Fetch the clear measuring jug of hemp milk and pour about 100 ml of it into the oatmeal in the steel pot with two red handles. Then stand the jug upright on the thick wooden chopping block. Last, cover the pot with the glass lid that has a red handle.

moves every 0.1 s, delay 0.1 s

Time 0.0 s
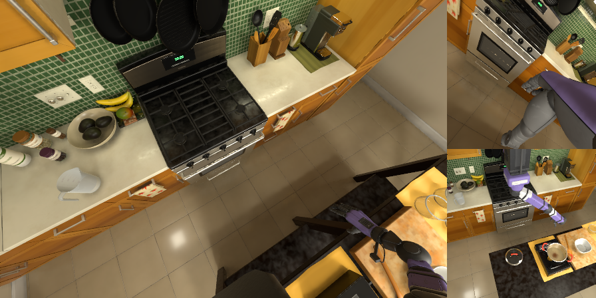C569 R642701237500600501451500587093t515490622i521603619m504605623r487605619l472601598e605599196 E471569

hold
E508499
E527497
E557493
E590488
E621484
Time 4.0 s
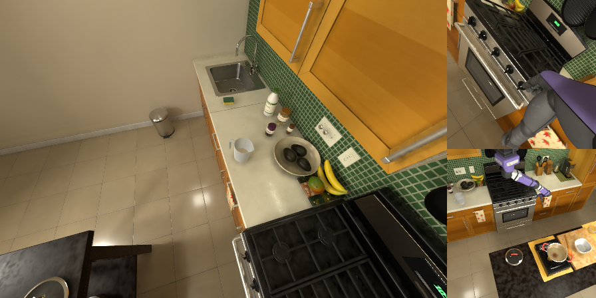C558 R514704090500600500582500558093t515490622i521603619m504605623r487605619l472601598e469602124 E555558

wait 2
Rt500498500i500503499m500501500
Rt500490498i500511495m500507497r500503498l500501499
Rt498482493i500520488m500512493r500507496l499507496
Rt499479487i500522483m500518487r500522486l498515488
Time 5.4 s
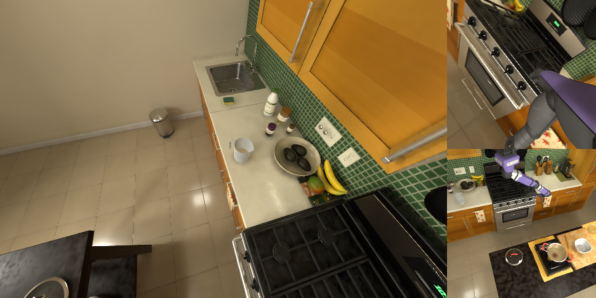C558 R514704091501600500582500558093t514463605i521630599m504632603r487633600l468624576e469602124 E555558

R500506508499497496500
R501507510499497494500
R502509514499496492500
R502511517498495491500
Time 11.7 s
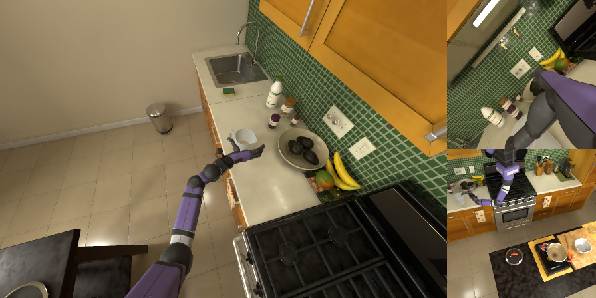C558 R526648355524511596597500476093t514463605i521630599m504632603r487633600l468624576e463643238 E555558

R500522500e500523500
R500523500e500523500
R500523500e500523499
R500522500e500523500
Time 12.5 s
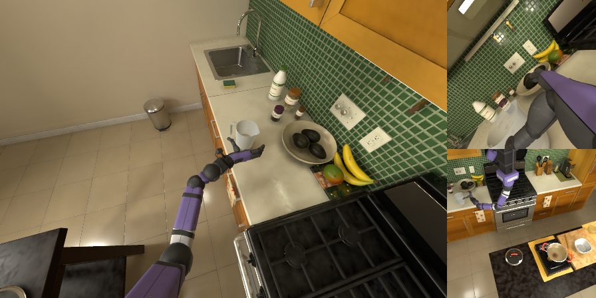C558 R526647355524511596597500476093t514463605i521630599m504632603r487633600l468624576e463644238 E555558

R500522500e500523500
R500522500e500523500
R500522500e500523500
R500523500e500523500
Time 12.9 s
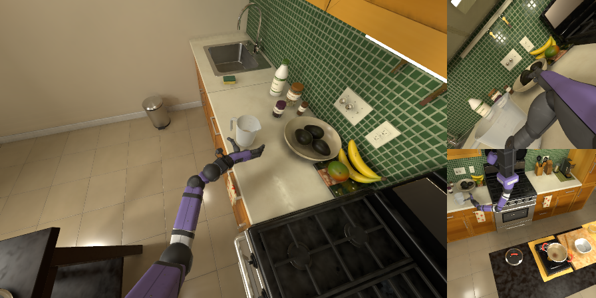C558 R526647355524510596597500476093t514463605i521630599m504632603r487633600l468624576e463643238 E555558

R500521500e500523499
R500518500e500523500
R500513500e500518500
R500508500e500511500
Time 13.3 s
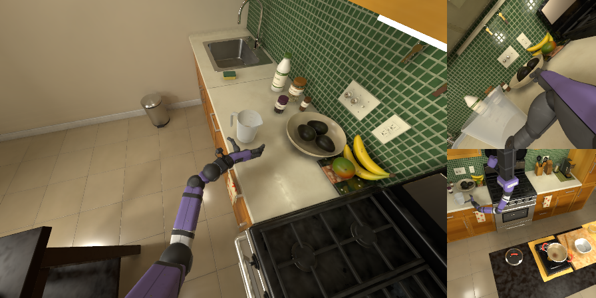C558 R526647355524510596597500476093t514463605i521630599m504632603r487633600l468624576e463644238 E555558

hold
hold
hold
hold
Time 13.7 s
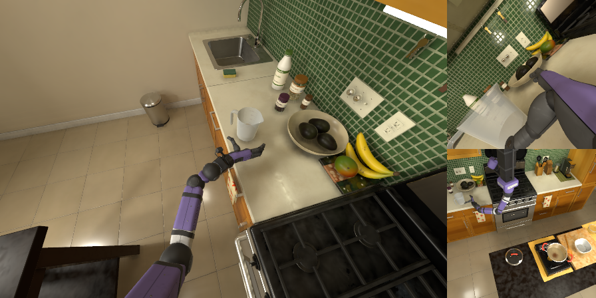C558 R526646355524511596597500476093t514463605i521630599m504632603r487633600l468624576e463643238 E555558

R500501510t501505504i500495505m500495505r500494505l502496505
R501500521
R502499532t500505504i500495505m500495505r500494505l501497504
R503500535500501500500t500502501i500498501m500499500r500496503l501497504
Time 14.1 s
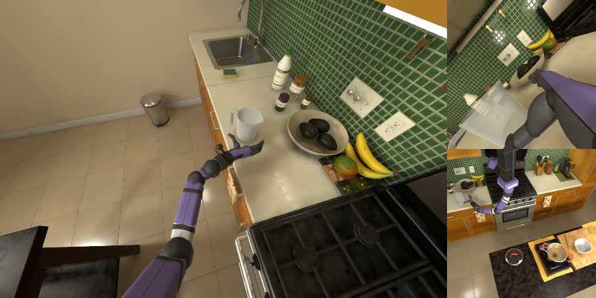C558 R526646359524510596597500476093t515467608i521627603m504628606r487628603l469621580e463642242 E555558

R505500533t500513508i500493504m500496502r500498502
R505499530t500503502i500497502m500498501
R506501523t500514507i500491505m500494503
R504501518t500495496i500502499m500500501
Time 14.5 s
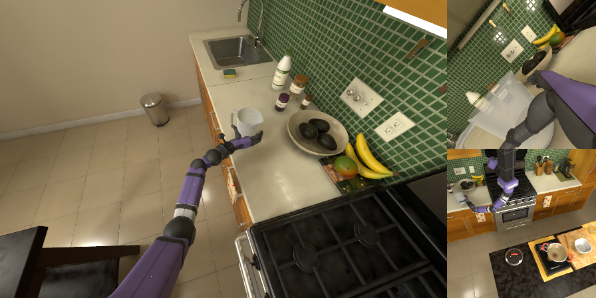C558 R528646373525510596597500475093t515475613i521621607m504624609r487625606l470618584e465634256 E555558

R503500510
Rt500492495
Rt500497498
hold
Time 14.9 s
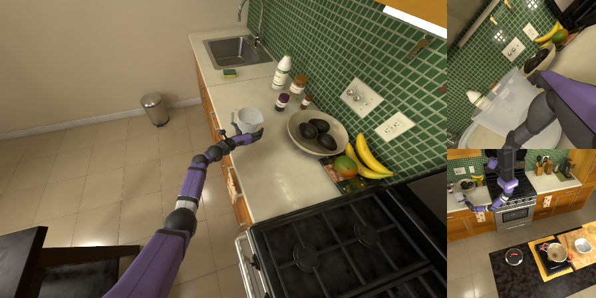C558 R530646377525510596597500475093t515471610i521623606m504624610r487625606l470618584e466630262 E555558

hold
hold
Rt500503504i500496503m500495504r500494504l501497503
Rt500505505
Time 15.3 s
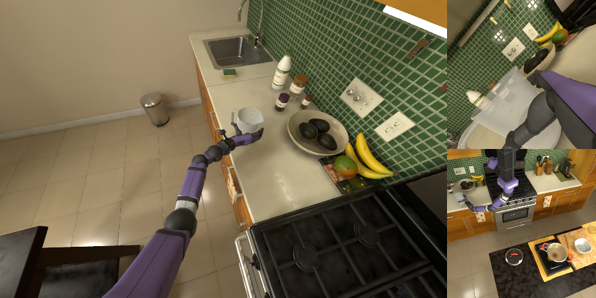C558 R529646377525510596597500475093t515470610i521623606m504624610r487625606l470618584e466630262 E555558

Rt500505505i500496504m500495504r500495504
Rt500504503i500497503m500495504r500496503l500498502
Ri500496503m500495503r500496503
Rt500502500i500494504m500495504r500495503l500499502
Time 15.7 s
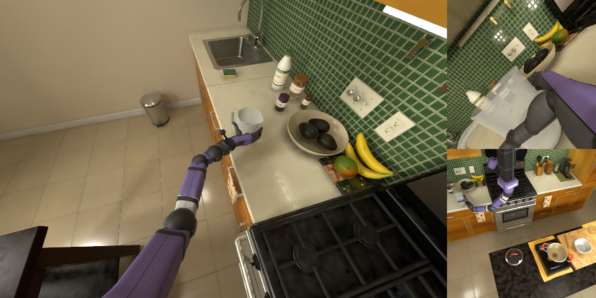C558 R529646377525510596597500475093t515476616i521618610m504617616r488618612l471615588e466630262 E555558

Ri500499501m500495504r500496503l501498502
Rt500501500m500495503r500496503l501498502
Rt501503500i500501499m500494503r500496503l501496504
Rt500504502m500499500r500495503
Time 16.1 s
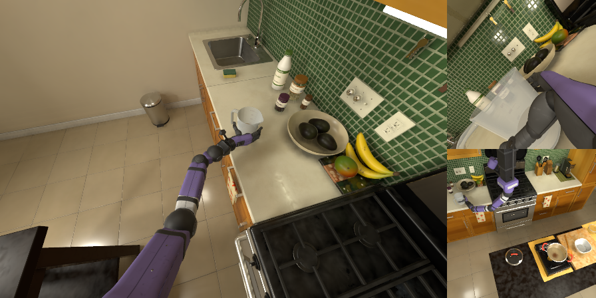C558 R530646377525510596597500475093t515478616i521616612m504613619r488613615l472613590e466630262 E555558

Rt500504502r500494503l500495504
Rt500504502r500494503l500496503
Rr500499500l500496503
Rt500503501l500495503
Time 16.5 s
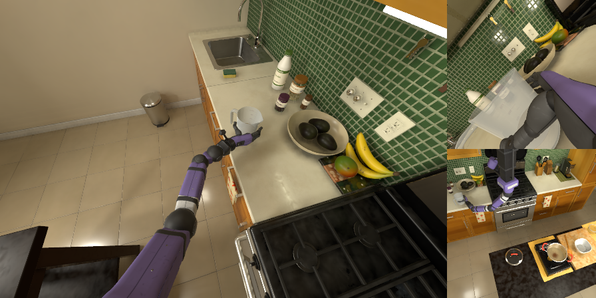C558 R530646377525510596597500475093t515483618i521617611m504612619r488608618l472607595e466630262 E555558

Rt500503502l500495503
Rt500501501i500499500m500499500l500497502
Rt501516503i500492503m500494501r500499500l500502499
Rt502536503i499483506m500488502r500497501
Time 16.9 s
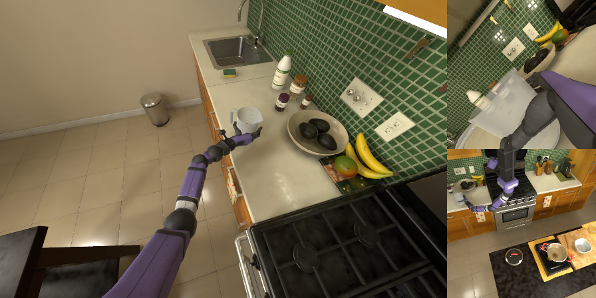C558 R529646377525510596597500475093t515485619i521616611m504611619r488609617l472602598e466630262 E555558

Rt503550500i499477507m500484503r500495502
Rm500484503r500494502
R501495500m500483503
R500486500t502548499r500493502l500499500
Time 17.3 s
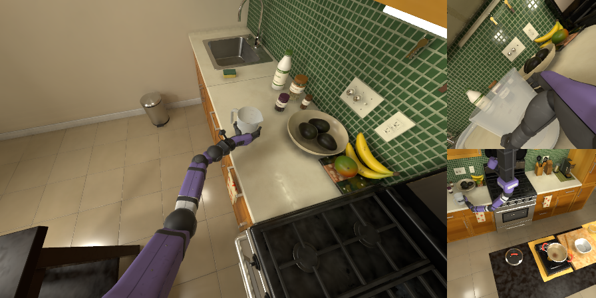C558 R529646377525510596597500475093t515489620i521612613m504611620r487608617l472605596e466630262 E555558

R499474499m501483503r501494502
R495465497500499500500
R489461491500498500500
R482461483501497500500
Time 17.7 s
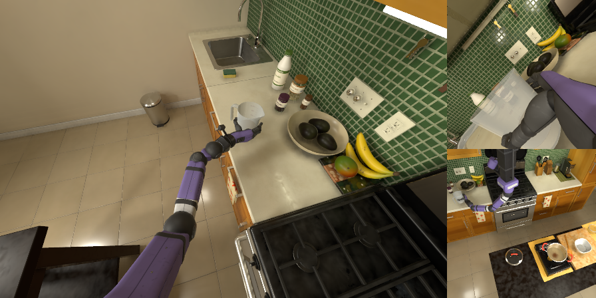C558 R528635376524511596597500476093t514490621i520613613m503611620r487609617l472604596e465631260 E555558

R475463476501496500500
R470465471501495500500
R467466469500494500500
R467467469500494499500i501478506m501481503r501492503
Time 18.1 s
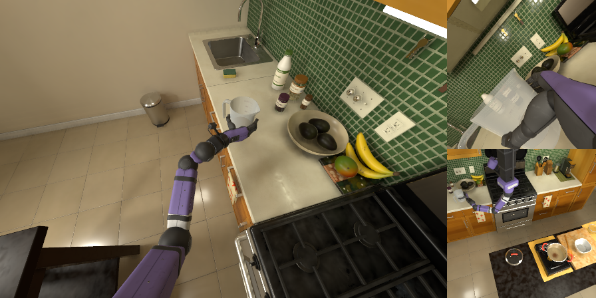C558 R519622367519511597598500480093t514490621i520613613m503611620r487609617l472604596e462638250 E555558

R467466469501494499500
R467466469501494500500
R468468471501494500500t502546498r500490503
R471471474501495500500
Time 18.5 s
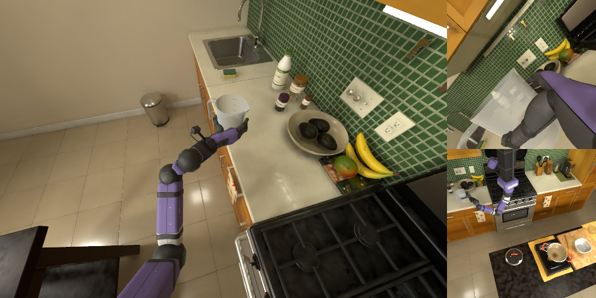C558 R504608353510511599599500490093t514490622i521613613m503611620r487609617l472604596e457642241 E555558

R477477479501496500500
R483483485501497500500
R490490492
R496495497500499499500
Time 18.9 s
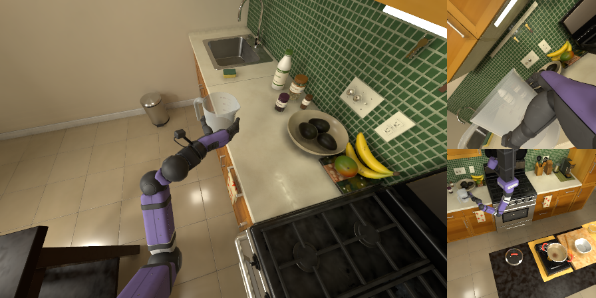C558 R495600345505511599600500495093t514490622i521613613m503611620r487609617l472604596e454643238 E555558

hold
hold
R500499501
hold
